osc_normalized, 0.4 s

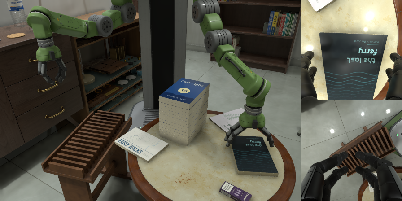R 477 -409 725, 0 0 -100, -75 67 0, 15, tips 18 -16 146, 18 16 146, -18 15 147, -18 -15 147. L 531 413 492, -1 4 -100, -4 100 4, 126, tips 19 86 140, 18 -85 140, -18 -85 140, -18 85 140. Base. Camera 1378 157 1150, -86 -15 -49, -15 99 -4

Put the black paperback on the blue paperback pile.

[0.000, 0.000, 0.000, 0.000, 0.000, 0.000, 0.75, 0.000, 0.000, 0.000, 0.000, 0.000, 0.000, 0.000, 0.000, 0.000, 0.000, 0.000, 0.000, -0.002, 0.017, -0.095, -0.001, -0.011, -0.015, -1.00, 0.000, 0.000, 0.000, 0.000, 0.000, 0.000, 0.000, 0.000, 0.000, 0.000, 0.000, 0.000, 0.000, 0.000, 0.000]
